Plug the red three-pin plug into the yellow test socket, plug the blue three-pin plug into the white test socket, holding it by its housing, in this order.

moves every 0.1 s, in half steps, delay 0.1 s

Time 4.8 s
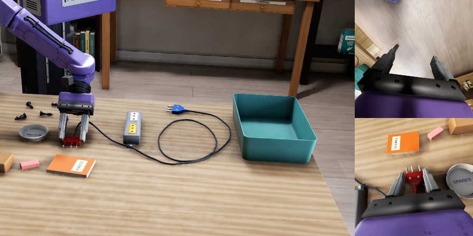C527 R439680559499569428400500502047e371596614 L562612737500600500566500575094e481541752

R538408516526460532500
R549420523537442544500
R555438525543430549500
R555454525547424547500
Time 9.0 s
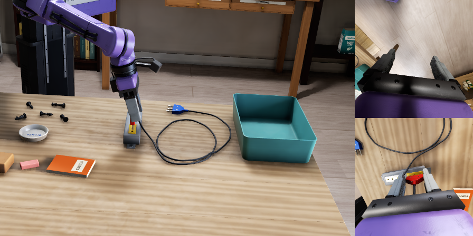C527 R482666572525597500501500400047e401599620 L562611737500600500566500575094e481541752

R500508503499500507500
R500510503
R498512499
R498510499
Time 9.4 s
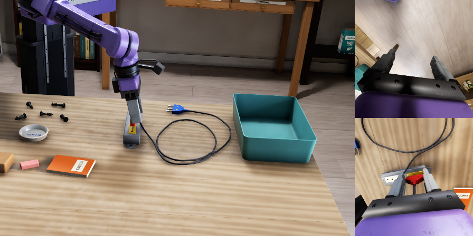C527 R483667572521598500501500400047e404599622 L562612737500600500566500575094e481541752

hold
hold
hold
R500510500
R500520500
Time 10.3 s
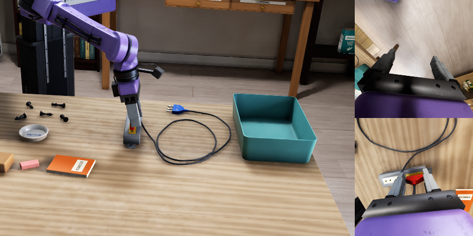C527 R482670572521598499501499400047e405602622 L562611738500600500566500575094e481541752

R503536500
R503532500
R501516498
R500500500
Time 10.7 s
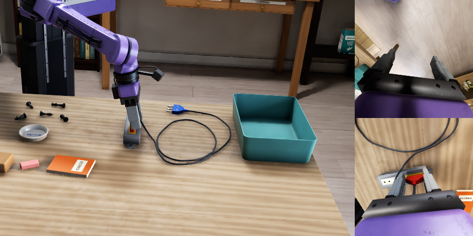C527 R482672572521598499501499400047e406603623 L562611738500600500566500575094e481541752

R500496500
hold
hold
R500496500500500500500
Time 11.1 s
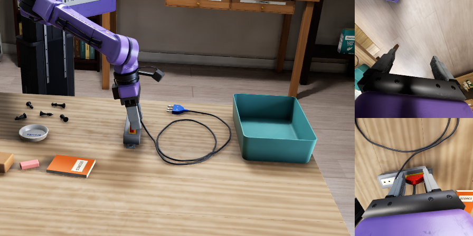C527 R482672572521598500501499400047e405602622 L562612737500600500566500575094e481541752

hold
hold
R500498500500500500513
hold
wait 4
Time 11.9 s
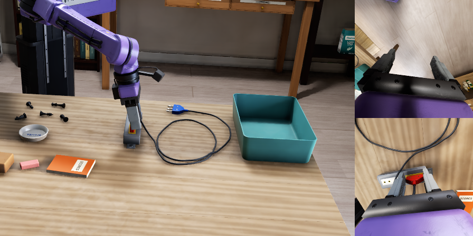C527 R482672572521598500501499400047e406602623 L562611737500600500566500575094e481541752

hold
hold
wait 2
R498466509
R502432520500500500505
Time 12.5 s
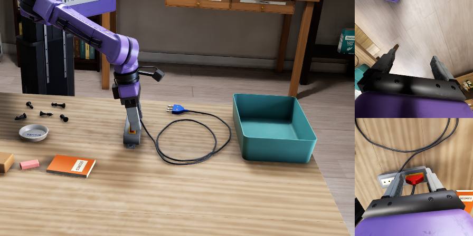C527 R483672572521598500501500400060e406602623 L562612737500600500566500575094e481541752

R514404543500502503500
R529404571502504504503
R548424598502508507500
R566452615501510508500
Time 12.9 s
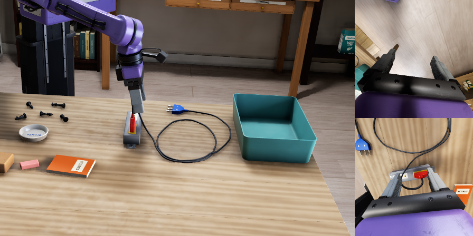C527 R485659579520598500500500400068e403594621 L562611737500600500566500575094e481541752

R575482623501510508500
R579506624501510508500
R580526622501510508500
R580540619501510508500
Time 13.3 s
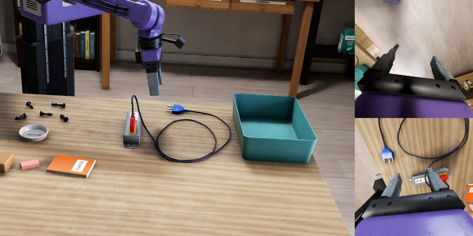C527 R496655597515599499494500400068e408589625 L562612737500600500566500575094e481541752

R575554610502510507500
R567562598501508506500
R551562574500506503500
R536558551
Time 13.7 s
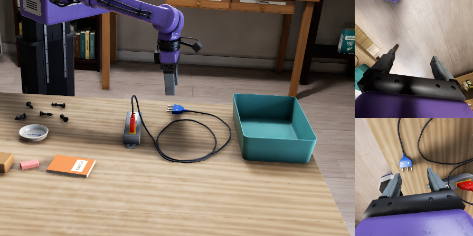C527 R508663614511599499489500401068e420593634 L562612737500600500566500575094e481541752

R521544528
R511532515500500500500
R505516507500500500500
R502508501
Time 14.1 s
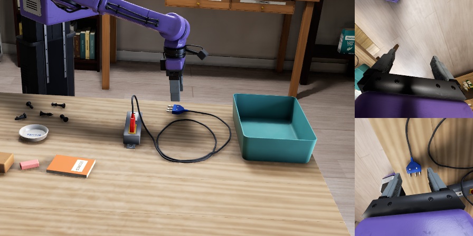C527 R511670619511599499488500401068e425598638 L562611737500600500566500575094e481541752

hold
hold
hold
R499524502500500503489
R499546502500502503486
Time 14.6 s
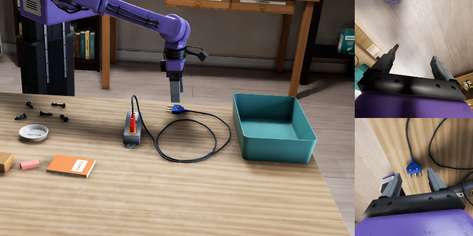C527 R511671619510599499488500401068e425599639 L562612737500600500566500575094e481541752

R499560502
R501556498500502503500
R501544498
R500532500
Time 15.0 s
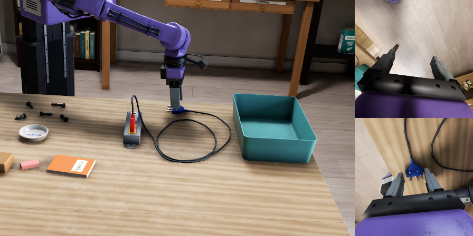C527 R511678620509600499487500401054e427604641 L562612737500600500566500575094e481541752

R500520500
R500510500
hold
hold
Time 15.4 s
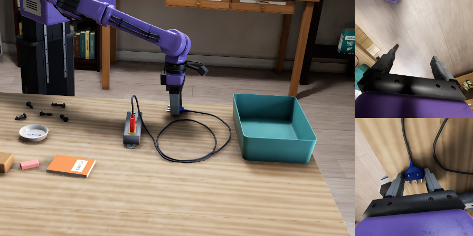C527 R511682619508600499487500401054e428607643 L562612737500600500566500575094e481541752

hold
R500500500500500500476
hold
hold
hold
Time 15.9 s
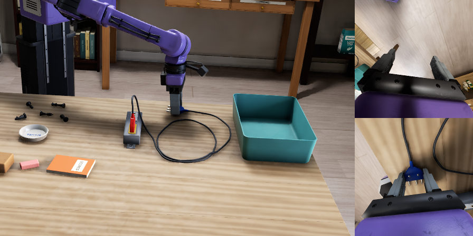C527 R511683619508600499487500401047e429607643 L562612737500600500566500575094e481541752

R497480497500500497500
R492446491499498494500
R482416472500496484500
R468404455500494469500
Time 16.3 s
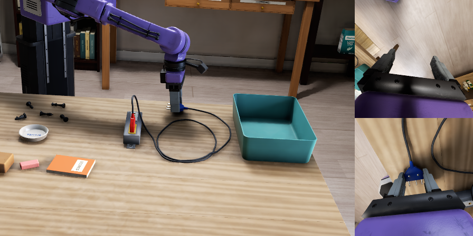C527 R511679619510599498487500401047e427605641 L563612737500600500566500575094e481541752

R453406437500490450500
R439424420499486429500
R432442409498484415500
R429472407496484411500
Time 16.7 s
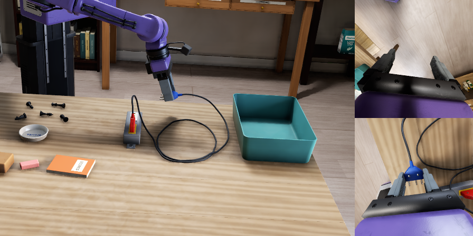C527 R504666609535594499493501400047e408595625 L562612738500600500566500575094e481541752

R433498412496486418500
R447524429494492438500
R463542451495496462500
R478554471
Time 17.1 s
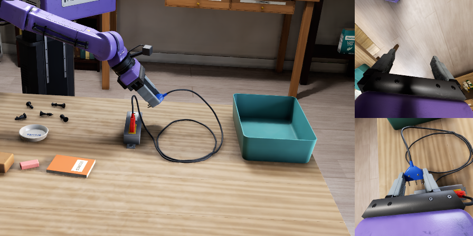C527 R495665596570572501501501400047e379603614 L562611737500600500566500575094e481541752

R485554487498500496500
R482540493499500507500
R478524498499500520500
R476510501500500537500
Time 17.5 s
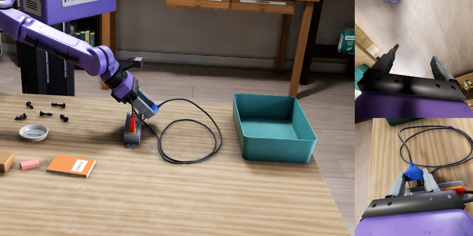C527 R492673593571570501501500400047e375609614 L562612737500600500566500575094e481541752

R476500501500500550500
R470496501501500561500
R463492500500500565500
R459490499500502568500
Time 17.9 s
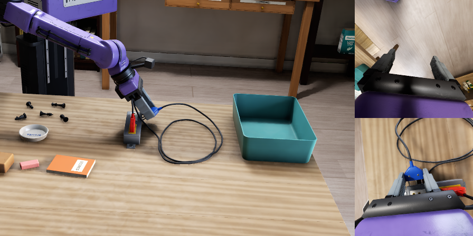C527 R492674594554584501502500400047e382604614 L564612737500600500566500575094e481541752

R454490498501502571500
R454492498502502572500
R457494498501500574500
R467494499501500571500
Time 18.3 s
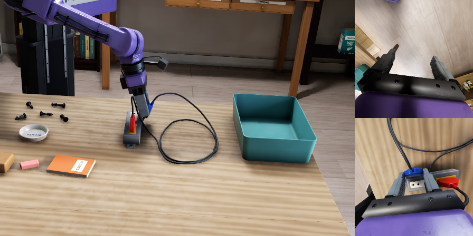C527 R487672593523597501501500400048e395597618 L563612737500600500566500575094e481541752

R477494499497500566500
R490490502499500548500
R500488503
R505478504
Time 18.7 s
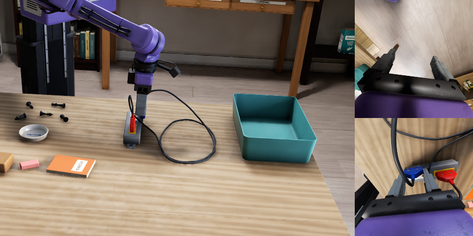C527 R484672593492600501501501400047e413597628 L563612737500600500566500575094e481541752

R503468503499502502500
R502452501497508497500
R500444500497520497500
R498448499495546496500
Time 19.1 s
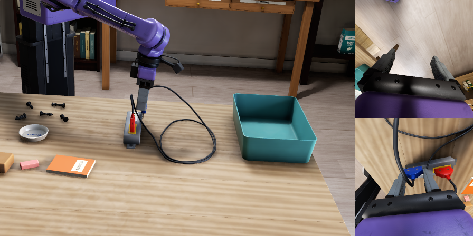C527 R484667593489599500499500400047e417597631 L562611737500600500566500575094e481541752

R497458497493570496500
R494470498493588496500
R493480496493598496500
R493486496493600496500
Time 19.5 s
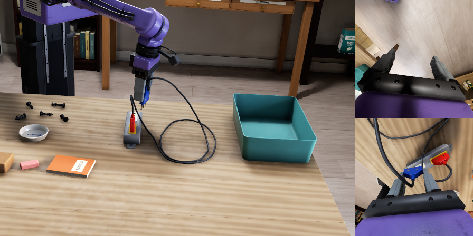C527 R484660593491600500464496407047e415592629 L562612738500600500566500575094e481541752

R495488496493600496500
R497490497493600496500
R496492499493602496500
R496494499493602496500
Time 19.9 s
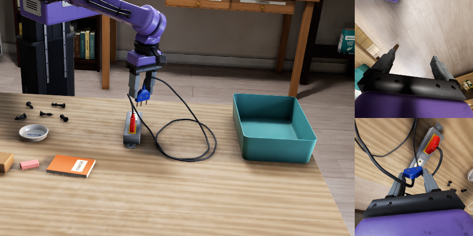C527 R483658592493600500421495439047e412591628 L562612737500600500566500575094e481541752

R497496500495602496500
R497496497495600496500
R497498497495600496500
R497498497495600496500
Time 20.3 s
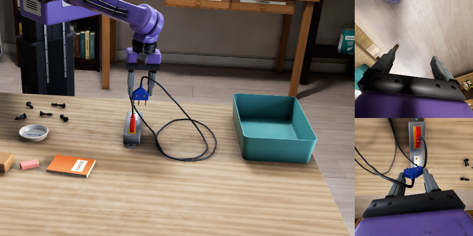C527 R483658592495600500401495489047e410590627 L562612737500600500566500575094e481541752

R496500499495602496500
R496500499498602496500
R496502499498602496500
R496504499498602496500
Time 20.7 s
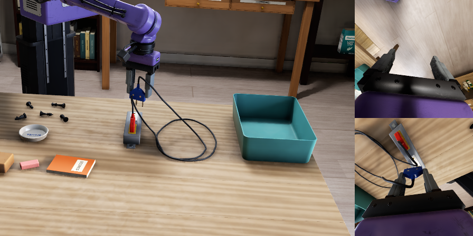C527 R482658592498600500409498542047e408589625 L562612737500600500566500575094e481541752

R496506499498602496500
R495506496500602497500
R497508497500600497500
R497514497500600497500
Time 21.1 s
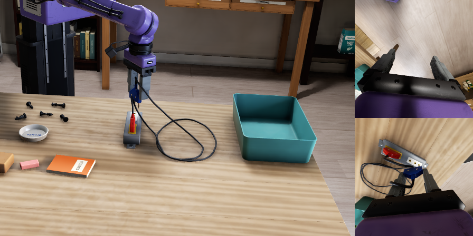C527 R482659592500600500444500583047e406589624 L562612737500600500566500575094e481541752

R496520499500596497500e491502495
R494530498501578496500
R496538499500554497500
R498534499501530498500
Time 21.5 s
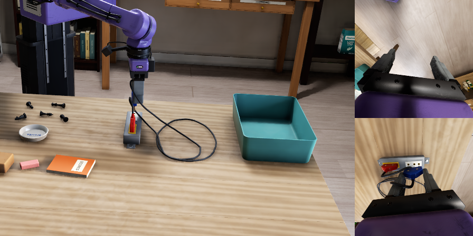C527 R481662591501600500490500599047e405590623 L562612737500600500566500575094e481541752

R500526500
R500514500
hold
hold
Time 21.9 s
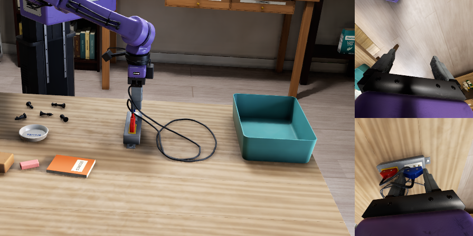C527 R481666591502600500499500600047e405592623 L562612737500600500566500575094e481541752

hold
R511490499500502500500
R523478498500502503500
R533470504
R532470511500502503500
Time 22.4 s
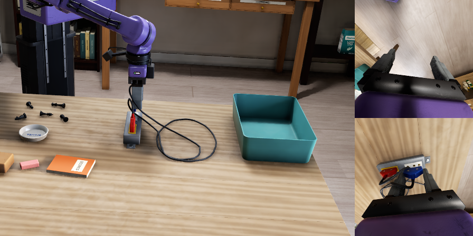C527 R482665591501600500499500600047e406592624 L562611737500600500566500575094e481541752

R522480526
R508490538
R494500542
R479506537
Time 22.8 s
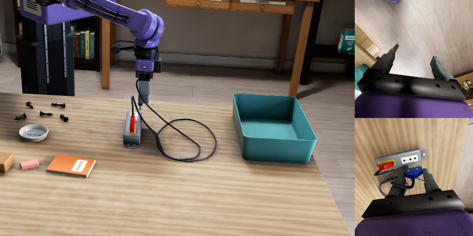C527 R486662594500600500500500600047e410591626 L563612737500600500566500575094e481541752

R470512527
R466514516
R474510507
hold
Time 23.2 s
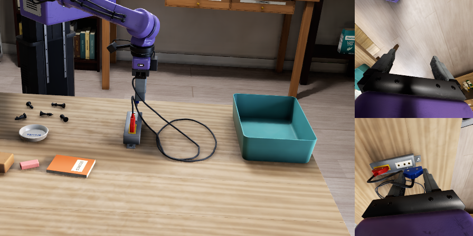C527 R482663599500600500500500600047e404589623 L562612737500600500566500575094e481541752

R493502502
hold
hold
hold
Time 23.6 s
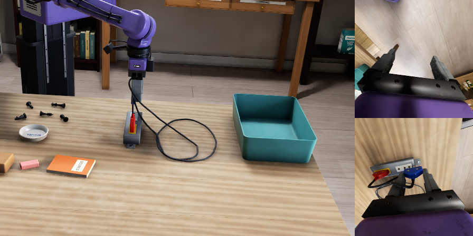C527 R480664599500600501500499600047e402589622 L562612737500600500566500575094e481541752

R498504483
R497510469
R499512460
R504512461
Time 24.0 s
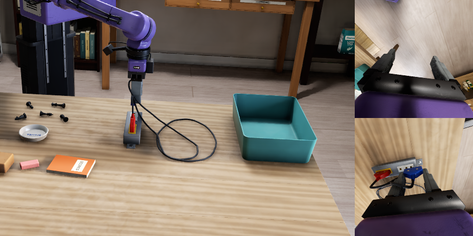C527 R480664598500600501500499600047e403589622 L562611737500600500566500575094e481541752

R506508468
R506508477
R506504487
R505502491
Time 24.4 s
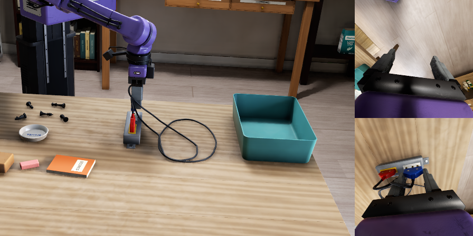C527 R481666592500600501500499600047e405592623 L562612737500600500566500575094e481541752

hold
hold
R500500500
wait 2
R500502500
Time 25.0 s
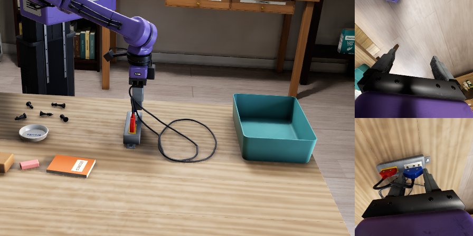C527 R482666591500600501500499600047e406593624 L562612737500600500566500575094e481541752

R500506500
R500508500
R500510500
R500510500
R500510500498500499500
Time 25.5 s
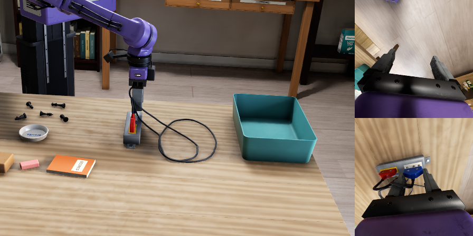C527 R482667591500600501500499600047e406594624 L562612737500600500566500575094e481541752

R500508500
hold
hold
hold
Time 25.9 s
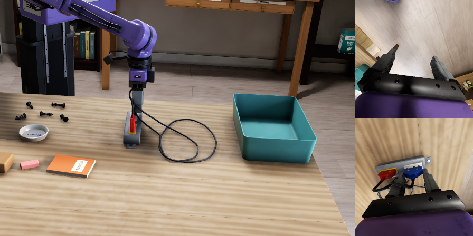C527 R482669591501600500500500600047e406594623 L562612737500600500566500575094e481541752

R500510500
R500520500
R500530500
R500536500
R500538500
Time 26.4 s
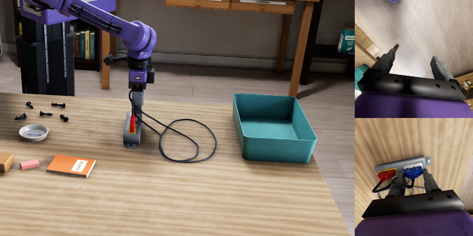C527 R482670591501600500500500600047e406595624 L562611738500600500566500575094e481541752

R500536500503498500500
R500536500
R500532500
R500512500
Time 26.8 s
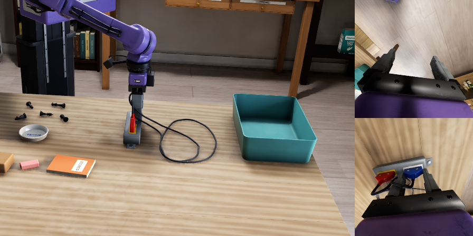C527 R482672591501600499500501600047e407597624 L562611738500600500566500575094e481541752

R499500502502500501500
R499496502
hold
hold
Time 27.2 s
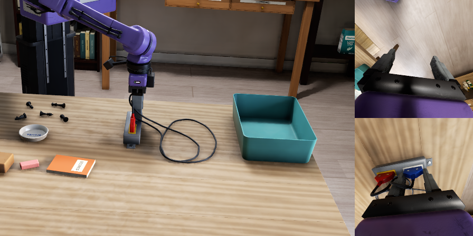C527 R482673591501600500500500600047e407596624 L562612737500600500566500575094e481541752

hold
R500496500500500500513
R502498501
hold
